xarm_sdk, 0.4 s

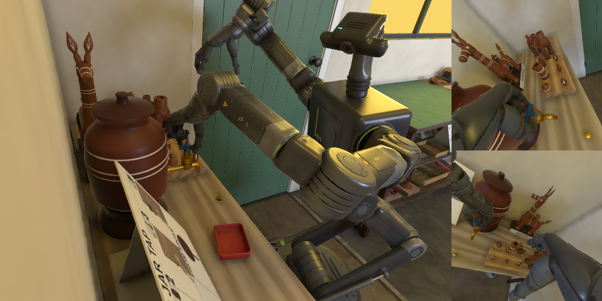R 449 -131 341, 0 0 -100, 100 0 0, 96, tips 15 -12 123, 21 106 124, 4 106 125, -13 107 122, -28 104 102. L 557 60 191, 0 0 -100, -63 78 0, 24, tips 15 -20 124, 15 -74 126, 6 -44 74, -10 -40 66, -21 -39 59. Camera 623 737 596, -21 -83 -52, -98 20 9
right.set_servo_cartesian([448.7, -130.6, 341.2, -179.9, 0.0, 90.0])
right.set_gripper_position(850)
right.move_thumb(14.9, -12.0, 123.1)
right.move_index(21.1, 105.6, 124.2)
right.move_middle(3.9, 106.3, 125.3)
right.move_ring(-12.6, 106.7, 121.6)
right.move_little(-28.2, 104.3, 102.2)
left.set_servo_cartesian([556.5, 60.2, 191.4, 179.9, 0.1, -140.9])
left.set_gripper_position(214)
left.move_thumb(14.9, -19.5, 124.3)
left.move_index(15.2, -73.8, 125.7)
left.move_middle(6.1, -43.6, 74.4)
left.move_ring(-9.6, -40.5, 65.8)
left.move_little(-21.4, -38.7, 59.1)

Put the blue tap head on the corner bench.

right.set_servo_cartesian([448.9, -130.6, 341.0, -179.9, 0.0, 90.0])
left.set_servo_cartesian([557.8, 60.2, 191.6, 179.8, 0.2, -139.1])
left.set_gripper_position(126)
left.move_thumb(14.9, -25.3, 124.3)
left.move_index(15.3, -64.6, 125.8)
left.move_middle(5.8, -43.8, 73.7)
left.move_ring(-9.6, -40.4, 65.8)
left.move_little(-20.9, -38.6, 58.5)
